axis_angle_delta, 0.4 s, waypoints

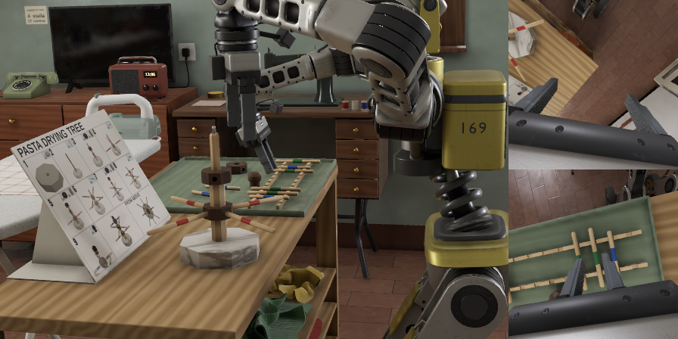R 408 -376 888, -37 0 -93, 1 100 0, 29. L 300 345 1135, 0 0 -100, -42 91 0, 110. Base. Camera -19 1634 1391, 22 -95 -24, -98 -22 -4

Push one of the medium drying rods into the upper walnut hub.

right position: -1.2 0.2 -6.3; rotation: -0.72 0.36 0.59 0.1; gripper: 3.0
left position: 0.0 0.0 0.0
base: 0.0 0.0 0.0
